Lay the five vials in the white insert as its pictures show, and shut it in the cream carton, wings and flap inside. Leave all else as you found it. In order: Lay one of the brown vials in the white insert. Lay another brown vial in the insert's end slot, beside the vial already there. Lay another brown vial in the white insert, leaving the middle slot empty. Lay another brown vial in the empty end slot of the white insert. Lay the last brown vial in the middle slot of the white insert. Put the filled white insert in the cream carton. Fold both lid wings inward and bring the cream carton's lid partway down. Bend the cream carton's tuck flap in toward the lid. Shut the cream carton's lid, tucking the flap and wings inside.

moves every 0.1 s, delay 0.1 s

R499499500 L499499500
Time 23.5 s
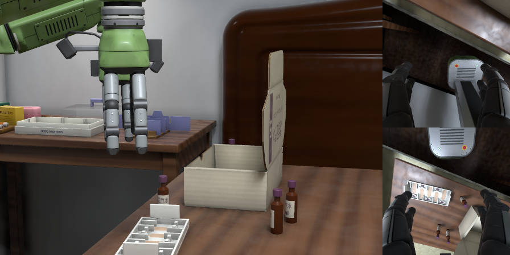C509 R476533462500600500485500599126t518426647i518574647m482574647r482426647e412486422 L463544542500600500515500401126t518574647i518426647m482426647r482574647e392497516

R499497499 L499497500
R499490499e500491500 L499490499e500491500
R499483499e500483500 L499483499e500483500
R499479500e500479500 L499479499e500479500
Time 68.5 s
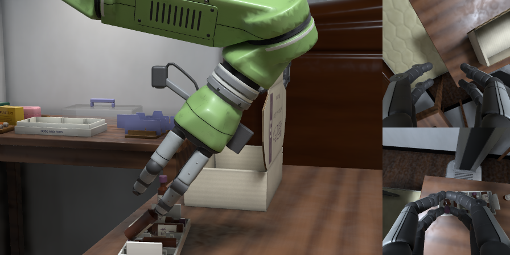C509 R488547432441581507511500599000t518492644i518507643m482513646r482489646e452471437 L538526571508599493430500428052t518534647i518466647m482466646r482534647e460474550

R498514499t500498501i500504501m500496499
R499516498t500505498i500494498m500488496r500512495
R501515498t500511495i500486494m500481492r500519491
R502513499t500509496i500487494
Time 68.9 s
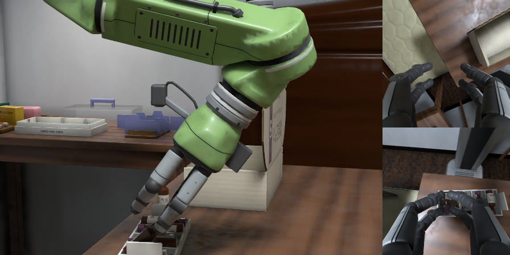C509 R488553431441581507512500599000t518494644i518506643m482513646r482489646e453475437 L538526571508599493430500428052t518534647i518466647m482466646r482534647e460474550

R502512499t500505498i500491496m500483493r500517492
R501511500t500498500i500501500m500493497r500507497
R500509499t500495502i500506502m500497499r500503499
R500506500m500498499r500503499
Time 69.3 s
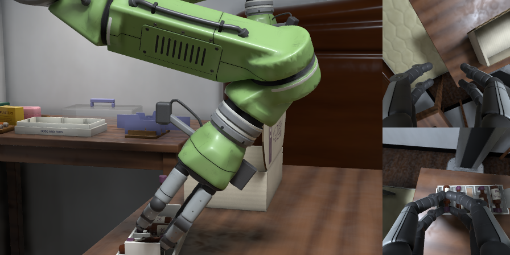C509 R489558431441581507512500599000t518492644i518507643m482513646r482489646e455477437 L538526571508599493430500428052t518534647i518466647m482466646r482534647e460474550

Rt500496501i500506502m500499499r500501499
Rt500494501i500506502m500501500r500497500
R498499499t500494501i500506502m500502501r500495501
Rm500502501
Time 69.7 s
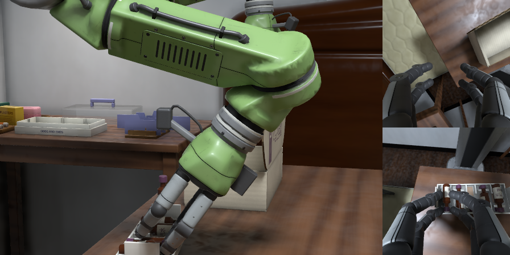C509 R489559431441581507511500599012t518486646i518514646m482515646r482487646e455478437 L538526571508599493430500428052t518534647i518466647m482466646r482534647e460474550

Ri500502501
R498499500m500501500r500498500
Rr500498500
Rr500498500
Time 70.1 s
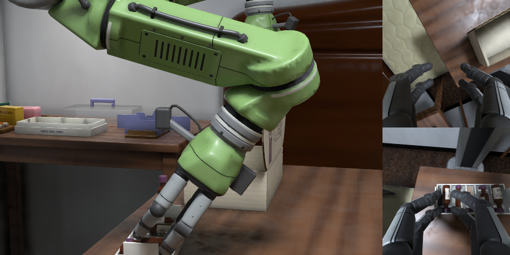C509 R489558431442581507512500599018t518483646i518517647m482516647r482484647e455478437 L538526571508599493430500428052t518534647i518466647m482466646r482534647e460474550

Rm500502500
Rr500498500
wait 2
Rr500498501
Rm500503501
hold
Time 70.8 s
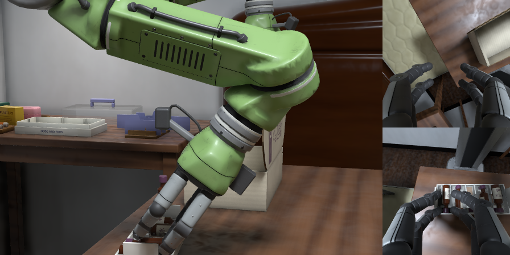C509 R489558431442581507511500599018t518483646i518517647m482516646r482484646e455478437 L538526571508599493430500428052t518534647i518466647m482466646r482534647e460474550

R498499499
hold
Rm500503501r500497501
hold
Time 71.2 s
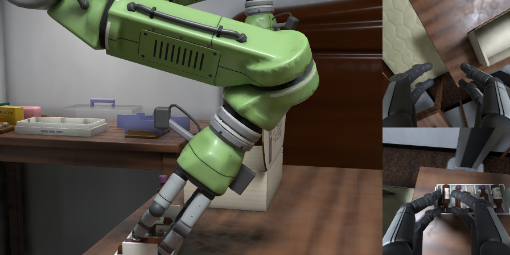C509 R489558431442581507512500599018t518483646i518517647m482516646r482484646e455478437 L538526571508599493430500428052t518534647i518466647m482466646r482534647e460474550

hold
R500497500
R501493500m500504501
R503484501500500499500r500497501
R504477503500500498500t500499500i500501500m500504501r500496501
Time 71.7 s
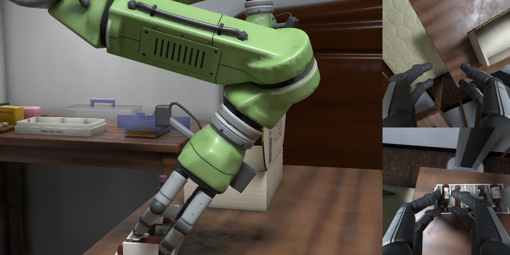C509 R489557431442581506511500599018t518483646i518517647m482518647r482483647e454476437 L538526571508599493430500428052t518534647i518466647m482466646r482534647e460474550

R503473511499501493500t500497501i500503500m500502500r500497500
R500472522498502487500t500497500r500499499
R495476534497503481500m500500499
R490482542497503477500 L498499500
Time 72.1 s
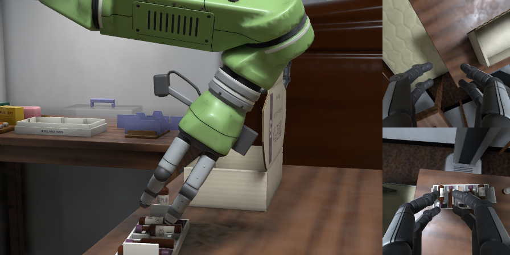C509 R491546437453588506513501599023t518480647i518519647m482520647r482480647e441476441 L538526571508599493430500428052t518534647i518466647m482466646r482534647e460474550

R486488546496503474500
R485491548496504472500
R484493550496504471500
R483494549495504472500
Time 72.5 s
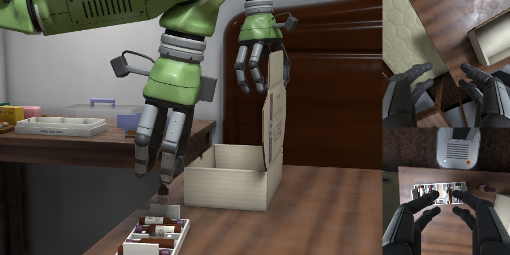C509 R488542454484599502517501599024t518480646i518520647m482520646r482480646e421485446 L537526571508599493430500428052t518534647i518466647m482466646r482534647e460474550

R483495547495504472500
R484497545495504472500
R486501538495503475500e473506481
R490507530496502480500e488500489 Le501504500
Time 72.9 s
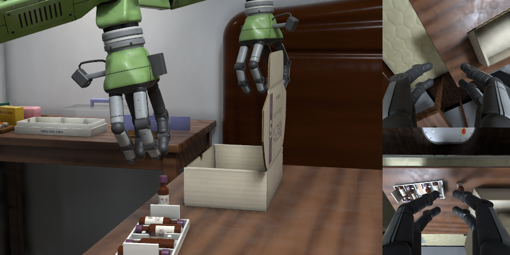C509 R482540475529595492524501597024t518480646i518520647m482520646r482480646e397493440 L537526571508599493430500428052t518534647i518466647m482466646r482534647e460474550

R495511520498501486500
R498512511499501492500
R499507504500500496500
R499504501
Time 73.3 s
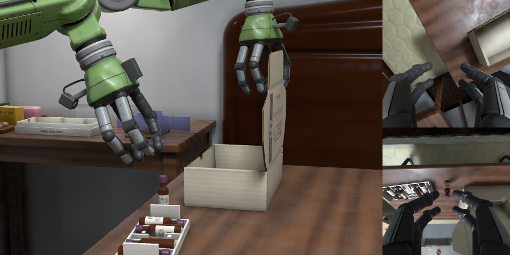C509 R481543482545589488526500597024t518480646i518520647m482520646r482480646e396493438 L538526571508599493430500428052t518534647i518466647m482466646r482534647e461475551

hold
hold
R499499499
hold
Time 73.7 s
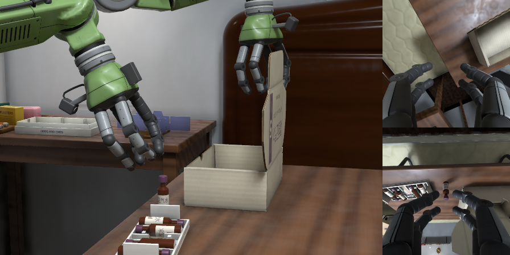C509 R481544483545588489525500597024t518480646i518520647m482520646r482480646e396494437 L537526571508599493430500428052t518534647i518466647m482466646r482534647e460475551

hold
hold
R499499499
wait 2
R499500499
R500501499
R501504499
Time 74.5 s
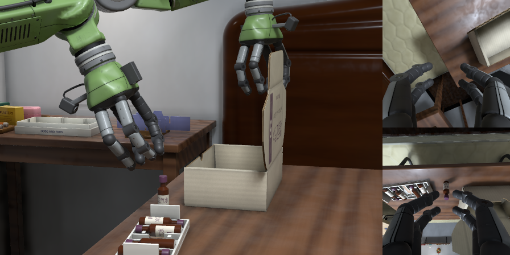C509 R481544482545589489525500597024t518480646i518520647m482520646r482480646e396494437 L538526571508599493430500428052t518534647i518466647m482466646r482534647e460475550

R501507499500501499500
R503512499
R504515499
R504517499
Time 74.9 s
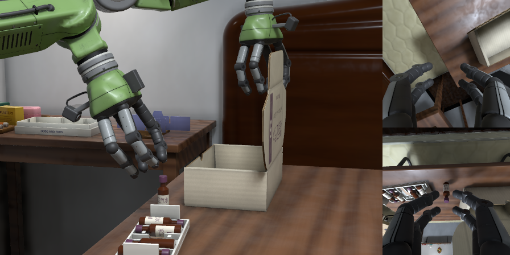C509 R482549482546588488526500597024t518480646i518520647m482520646r482480646e396495438 L538526571508599493430500428052t518534647i518466647m482466646r482534647e460475550

R503514499t500502500i500496499m500498500r500502500
R502511498t500508500i500494499m500492500r500505500
R501506499t500504500i500494500m500496500
R500503499t500505500i500495500m500495500r500505500
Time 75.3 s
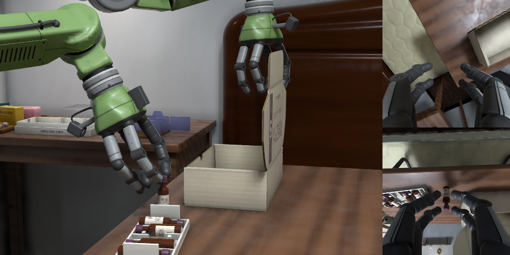C509 R484554482546588488526500597014t518485646i518515646m482515646r482484646e397496439 L538526571508599493430500428052t518534647i518466647m482466646r482534647e460475550

Rt500504500i500495500m500495500r500505500
Rt500501500i500499500m500499500r500501500
Rt500503499i500494498m500494498r500506498
Rt500507497i500488495m500488495r500513495
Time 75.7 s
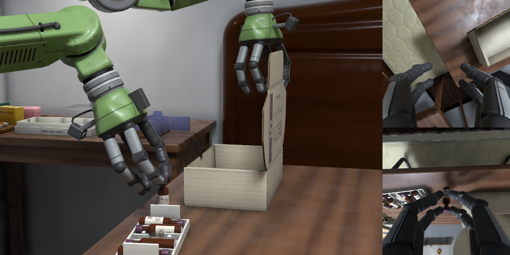C509 R484554482546588488526500597007t518488646i518511646m482513647r482487647e397496439 L538526571508599493430500428052t518534647i518466647m482466646r482534647e460475551

Rt500512494i500482491m500481491r500519491
hold
Rt500504498i500494497m500487494r500513494
R499497499500500501500t500496501i500504502m500497499r500502499
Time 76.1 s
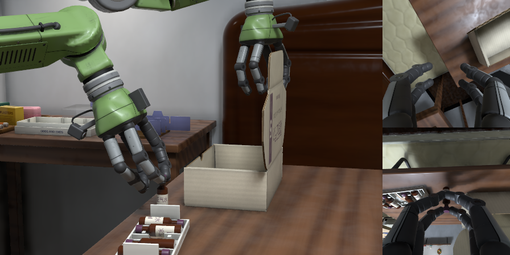C509 R484554482546588488526500597000t518493644i518504643m482512646r482489646e397496439 L538526571508599493430500428052t518534647i518466647m482466646r482534647e460475550

R499491496501500503500i500505502
R500484490502499507500i500504501m500497499
R502476480503498513500t500502499i500497498m500492497r500508497
R504473472504497520500t500508497i500489495m500485494r500516494
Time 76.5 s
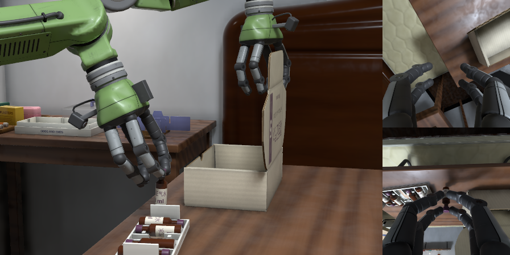C509 R484550479539591490525500597003t518489645i518508645m482512646r482487646e397495439 L538526571508599493430500428052t518534647i518466647m482466646r482534647e460475550

R507477465505497525500t500510496i500486494m500482492r500519492
R510483461506496528500t500507497i500490495m500483492r500517492
R510488459506496529500t500499500i500501500m500493497r500506497
R510492460506496529500t500496501i500505502m500498499r500502499
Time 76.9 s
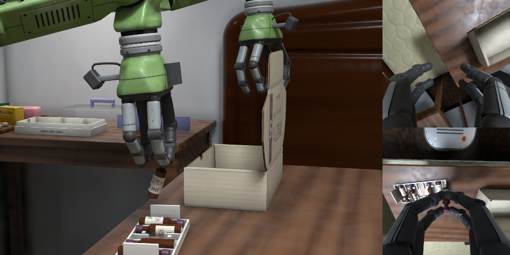C509 R487541463501600500519500598000t518492644i518504643m482512646r482488646e412488446 L538526571508599493430500428052t518534647i518466647m482466646r482534647e461475551

R510498461505496529500
R509503463504497526500t500501500i500499500m500493497r500508497
R506509470503497521500t500508497i500490495m500485493r500515493
R504513478502498515500t500510496i500486493m500482492r500518492
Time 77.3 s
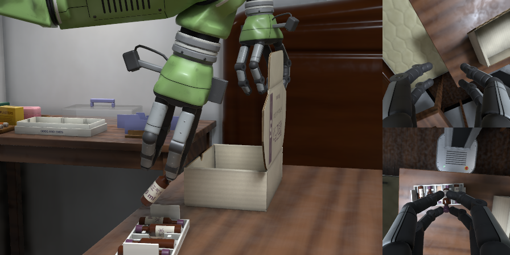C509 R490542449465593506514499599000t518492644i518505643m482512645r482488645e435478444 L538526571508599493430500428052t518534647i518466647m482466646r482534647e460475550

R501513488500499509500i500489495m500483493r500517493
R499509494500499504500t500499500i500500501m500494498r500506498
R498505498t500496501i500505502m500498499r500502499
hold
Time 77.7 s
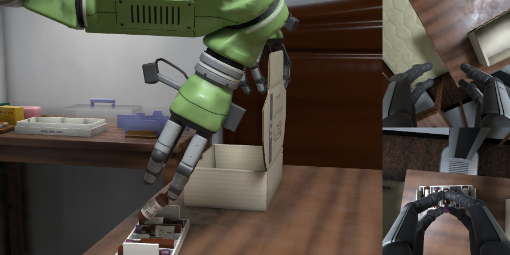C509 R490546445456590506513500599000t518491644i518506644m482512646r482488646e442477443 L538526571508599493430500428052t518534647i518466647m482466646r482534647e460475550

Ri500502501m500496499r500504499
Rt500505499i500493497m500488496r500511496
Rt500510496i500486493m500482492r500518492
Rt500509496m500482492r500518492
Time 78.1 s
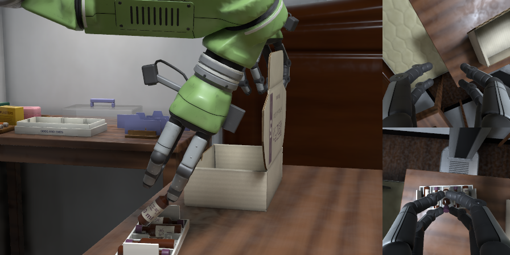C509 R491546445456590506513500599000t518492644i518504643m482511646r482488646e442477443 L538526571508599493430500428052t518534647i518466647m482466646r482534647e460475550

R498500500t500503499i500495498m500489495r500512495
Rt500496501i500505502m500498499r500502499
hold
Ri500503501m500496499r500503499
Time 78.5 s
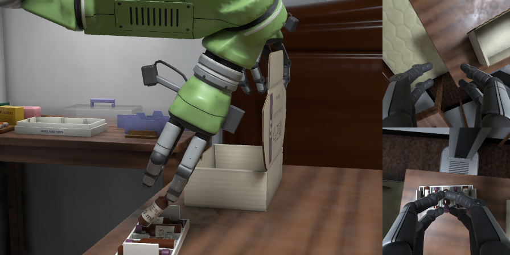C509 R490546445456590506513500599002t518490645i518507644m482512646r482488646e441477443 L538526571508599493430500428052t518534647i518466647m482466646r482534647e460475551

Rt500505498i500494497m500489495r500511495
Rt500510496i500486493m500482492r500518492
Rt500509496r500518492
Rt500502499i500496498m500490496r500510496
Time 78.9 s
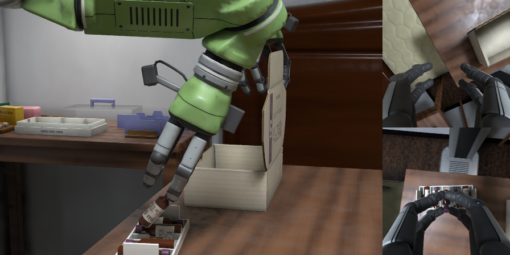C509 R490546445456590506513500599000t518492644i518504643m482511645r482489645e441477443 L538526571508599493430500428052t518534647i518466647m482466646r482534647e460475550

Rt500496502i500505503m500498500r500502500
Ri500505502
Rt500498501i500503501m500497499r500503499
R499495500t500505498i500494497m500489495r500511495
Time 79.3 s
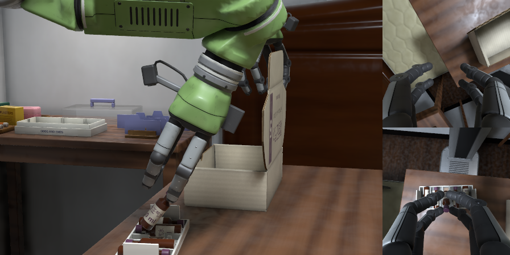C509 R490546445456590506513500599003t518489645i518508645m482512646r482487646e441477443 L538526571508599493430500428052t518534647i518466647m482466646r482534647e460475550

R499490501t500510495i500486493m500482491r500518491
R497486503r500518492e498489501
R493486505t500503499i500495498m500489496r500511496
R492494505t500496502i500505502m500498500r500502500
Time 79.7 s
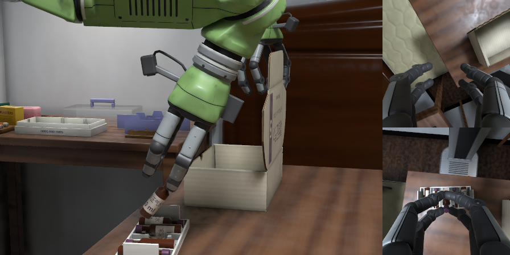C509 R490542447457590506513500599000t518492644i518504643m482511645r482489645e440474444 L538526571508599493430500428052t518534647i518466647m482466646r482534647e460474550

R492506504
R495510502i500503502m500497499r500503499
R497510501t500505498i500494497m500489495r500511495
Rt500510495i500486493m500482491r500518491
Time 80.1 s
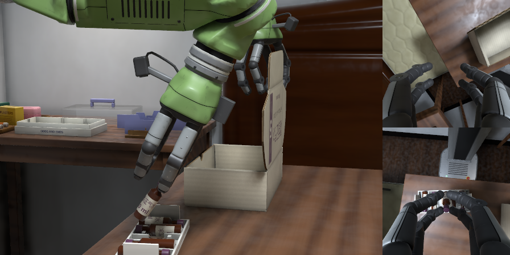C509 R488545448456590506513500599001t518490645i518507644m482512646r482488646e438476444 L538526571508599493430500428052t518534647i518466647m482466646r482534647e460475550

R499502500
Rt500503498i500495498m500489495r500511495
Rt500496502i500505502m500498500r500502500
hold
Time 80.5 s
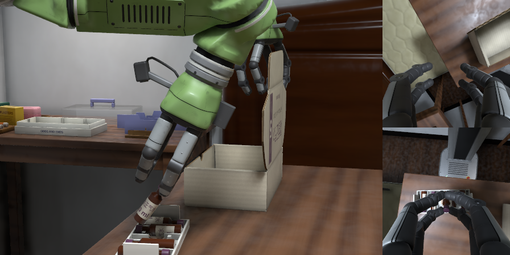C509 R488545448456590506513500599000t518491644i518505643m482512645r482488645e438476444 L538526571508599493430500428052t518534647i518466647m482466646r482534647e460475550

Rt500497501
Rt500502499i500497499m500492497r500508497
Rt500508496i500489495m500485493r500515493
R498501497t500510495i500486493m500482491r500518491
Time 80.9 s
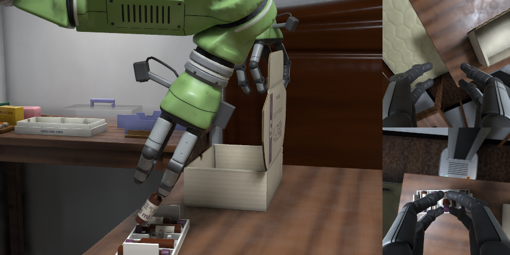C509 R488545448456590506513500599000t518490645i518506644m482512646r482488646e438476444 L538526571508599493430500428052t518534647i518466647m482466646r482534647e460475550

R496502494i500489495m500483492r500517492
R496507493t500500501i500499500m500493497r500507497
R497512495t500496502i500505503m500498500r500502500
R500515497i500505502
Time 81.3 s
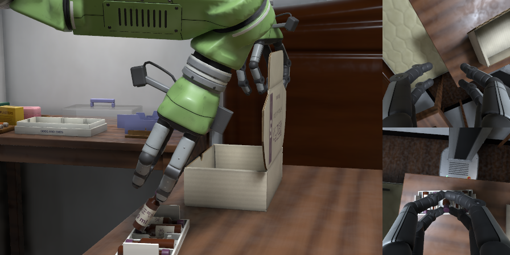C509 R487548446456590506513500599000t518491645i518504643m482511645r482489645e438477444 L538526571508599493430500428052t518534647i518466647m482466646r482534647e460475550

R502514498
R505513498500500499500t500505498i500494497m500489496r500510496
R505513498t500510496i500486493m500482492r500517492
R505512499t500510495i500486493m500482491r500518491
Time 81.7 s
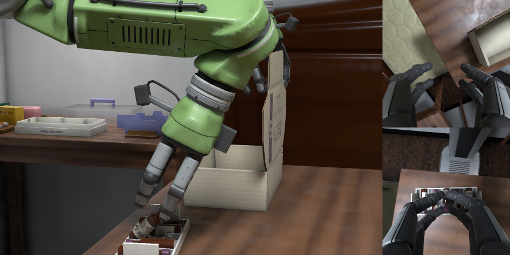C509 R488554446456590506513500599000t518491644i518505644m482511646r482488646e440480443 L538526571508599493430500428052t518534647i518466647m482466646r482534647e460475550

R504511499t500504498i500494497m500488494r500512494
R502510499t500496501i500505502m500499499r500502499
R500507499t500497501i500504502m500503502r500498502
R499504499t500497501i500504502m500503502r500497502
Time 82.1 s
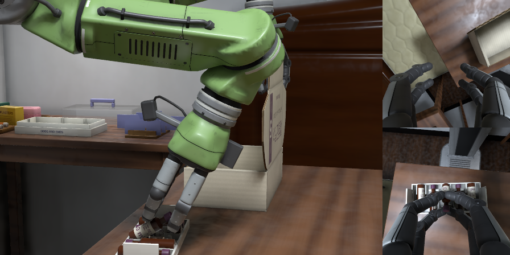C509 R490559445457590506513500599001t518490645i518507644m482508644r482492644e442483443 L538526571508599493430500428052t518534647i518466647m482466646r482534647e460475550

Rt500496502i500506502m500505502r500495502
Rt500494502i500508502m500507502r500493502
R499499500t500495501i500508501m500507501r500493501
Ri500505501
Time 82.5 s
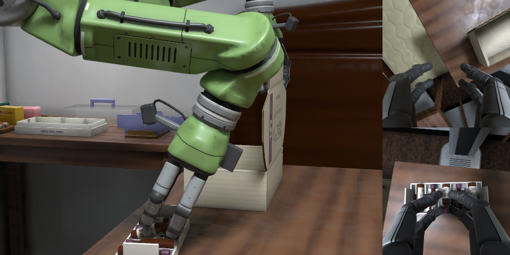C509 R490559445457590506513500599014t518484647i518514646m482514647r482486646e442483443 L538526571508599493430500428052t518534647i518466647m482466646r482534647e460475550

hold
hold
hold
hold
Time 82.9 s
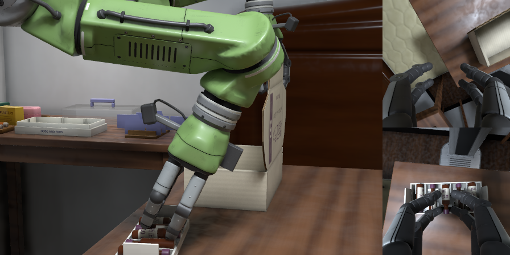C509 R490559445457590506513500599017t518483646i518517647m482516646r482483646e442483443 L538526571508599493430500428052t518534647i518466647m482466646r482534647e460475550

R498500500
hold
R498499499
hold
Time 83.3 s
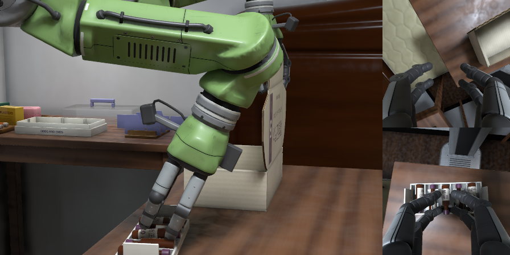C509 R490559445457590506513500599017t518483646i518517647m482516646r482483646e442483443 L538526571508599493430500428052t518534647i518466647m482466646r482534647e460475550

hold
R499500500
R500501500
R502501500
hold
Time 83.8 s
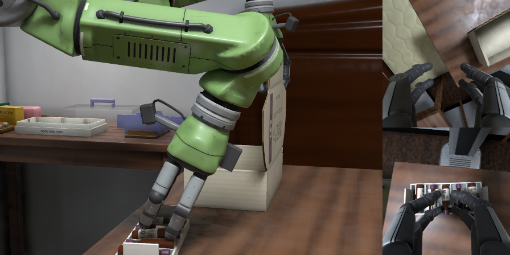C509 R490559445457590506513500599017t518483646i518517647m482516646r482484646e443483443 L538526571508599493430500428052t518534647i518466647m482466646r482534647e460475550

hold
hold
Rt500505500i500494499m500496500r500504500
Ri500494500
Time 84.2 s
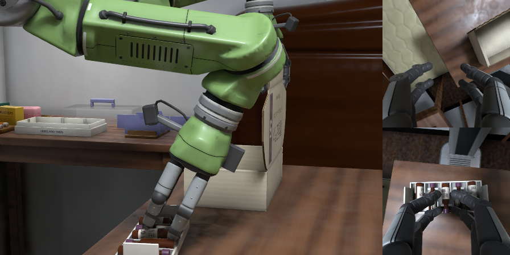C509 R491559445457590506513500599017t518483646i518516647m482516646r482484646e443483443 L538526571508599493430500428052t518534647i518466647m482466646r482534647e460475550

R499501499t500505500m500496500r500504500
Rt500501499i500498499
Rt500504498i500494497m500493497r500507497
Rt500506497i500490495m500489495r500511495
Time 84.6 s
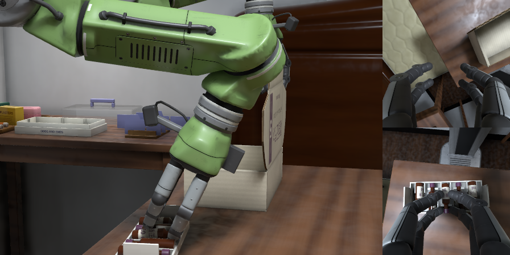C509 R491560445457590506513500599006t518489646i518510646m482513646r482487646e443483443 L538526571508599493430500428052t518534647i518466647m482466646r482534647e460475550

hold
Ri500495498m500490496
R498499500t500498501i500503501m500497499r500503499
R497499500
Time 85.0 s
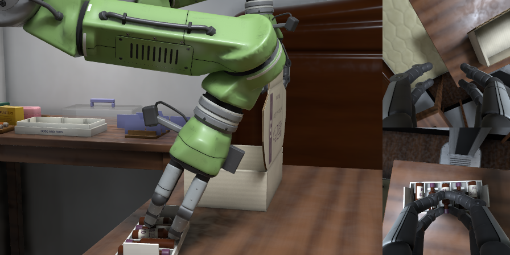C509 R491560445457590506513500599000t518492644i518505644m482512646r482488645e443483443 L538526571508599493430500428052t518534647i518466647m482466646r482534647e460475550

R497499500r500503499
R497499500t500503499i500497499m500492497r500507497
R497499500t500502499i500497499m500493497
R497499500t500498500i500502501m500497499r500502499
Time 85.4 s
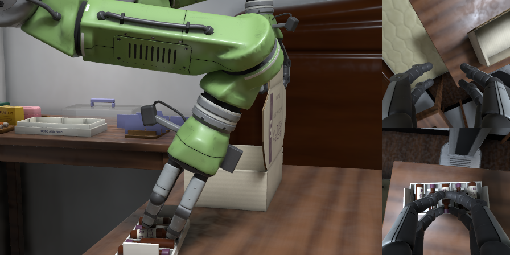C509 R490559446457590506513500599000t518492645i518506644m482512646r482488645e442483443 L538526571508599493430500428052t518534647i518466647m482466646r482534647e460475550

Rt500493502i500508503m500503501r500497501
R498498499t500492502i500510503m500504501r500496501
Rm500504500r500496501
Ri500504500m500503500
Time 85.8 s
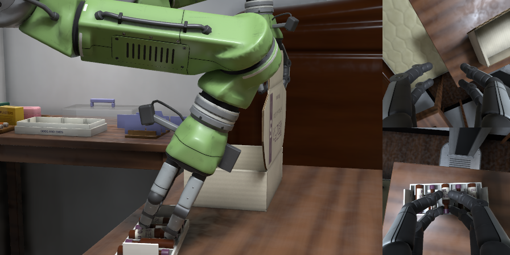C509 R489559446457590506513500599013t518485646i518514647m482515647r482485646e441483443 L538526571508599493430500428052t518534647i518466647m482466646r482534647e460475550

Rm500501500r500499500
hold
hold
R499496500
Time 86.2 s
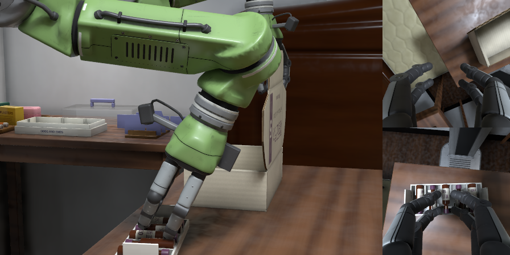C509 R489559446457590506513500599017t518483647i518516646m482517646r482484646e441483443 L538526571508599493430500428052t518534647i518466647m482466646r482534647e460475550

R500490500
R502482499500499500500
R504477499500497499500t500497500i500503500m500503500r500497500
R504475499500492498500t500492500i500509500m500508500r500491500
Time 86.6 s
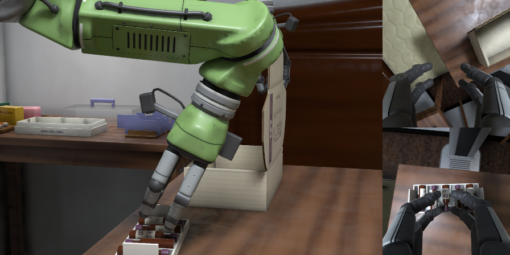C509 R490553445457590505511500599018t518483647i518517646m482517646r482483646e441480443 L538526571508599493430500428052t518534647i518466647m482466646r482534647e460475550

R502477500500485496500t500487500i500514500m500514500r500486500
R499484501500479494500t500484500i500517500m500517500r500483500
R497491501500474493500t500483500i500518500m500518500r500482500
R496496501501471492500t500483500i500518500m500518500r500482500
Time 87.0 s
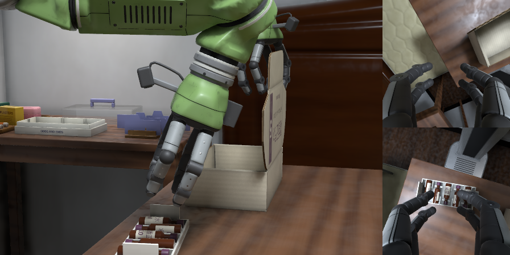C509 R491546446465593494484500599055t518464647i518535647m482535647r482465647e436478446 L538526571508599493430500428052t518534647i518466647m482466646r482534647e460475550

R495499500502470492500t500484500i500517500m500517500r500483500
R494500500504470493500
R494500500504470493500
R495500500505471493500
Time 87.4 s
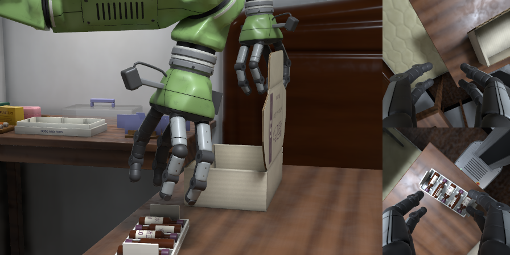C509 R490546446480597486444500583086t518449647i518551647m482551647r482449647e426479446 L538526571508599493430500428052t518534647i518466647m482466646r482534647e460475550

R494501500506471494500
R494501500506471494500m500501500
R494502499507471495500
R495503499507471496500
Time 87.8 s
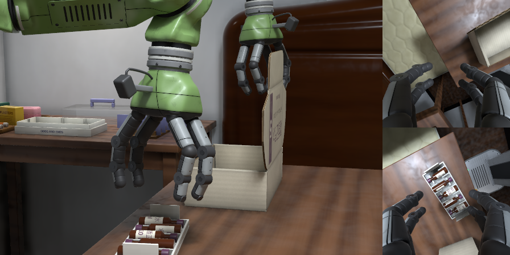C509 R488547446493599489415500553087t518448647i518551647m482552647r482449647e416481445 L538526571508599493430500428052t518534647i518466647m482466646r482534647e460475550

R495505499508471496500
R495510500507475497500
R496514499506480498500
R497514499504487499500
